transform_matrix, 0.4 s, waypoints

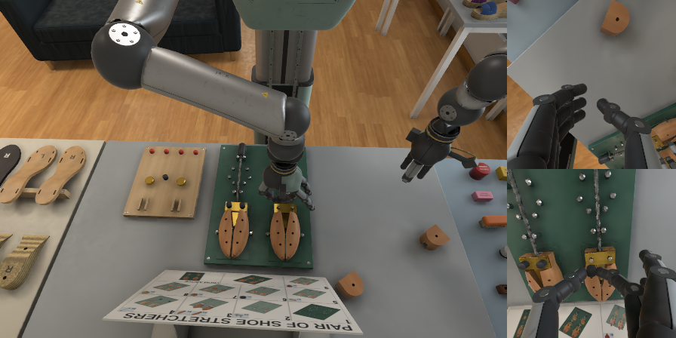R 434 -8 90, 0 0 -100, 0 100 0, 11, tips 0 -15 144, 23 78 145, 0 13 146, -23 83 143. L 373 327 136, 0 0 -100, 77 -63 0, 15, tips 0 17 145, 23 -16 147, 0 -15 147, -23 -15 147. Base. Camera 814 -42 775, -57 -5 -82, -5 100 -2
right matrix: -1.000 0.003 0.000 0.434 0.003 1.000 -0.004 -0.008 0.000 -0.004 -1.000 0.090; gripper: 0.011; thumb: 0.000 -0.015 0.144; index: 0.023 0.078 0.145; middle: 0.000 0.013 0.146; ring: -0.023 0.083 0.143
left matrix: 0.635 0.773 0.001 0.373 0.773 -0.635 0.003 0.327 0.003 -0.001 -1.000 0.136; gripper: 0.015; thumb: 0.000 0.017 0.145; index: 0.023 -0.016 0.147; middle: 0.000 -0.015 0.147; ring: -0.023 -0.015 0.147
base: 0.000 0.000 0.000

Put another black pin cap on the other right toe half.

right matrix: -1.000 0.003 0.003 0.435 0.003 1.000 0.004 -0.008 -0.003 0.004 -1.000 0.081; gripper: 0.000; thumb: 0.000 -0.008 0.142; middle: 0.000 0.002 0.141
left matrix: 0.635 0.773 0.001 0.373 0.773 -0.635 0.005 0.326 0.005 -0.002 -1.000 0.137; ring: -0.023 -0.016 0.147
